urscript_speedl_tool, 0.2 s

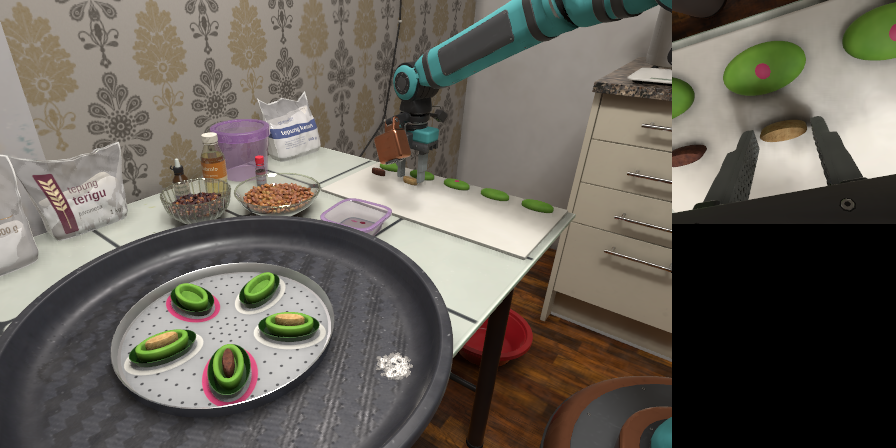R 178 416 1049, 0 100 0, 72 0 -69, 47. Camera 449, -1 46 89, 100 2 0

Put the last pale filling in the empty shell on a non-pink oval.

speedl(in_tool([-0.003, 0.000, 0.014, 0.00, 0.00, 0.00]), a=5)
rq_move(147)
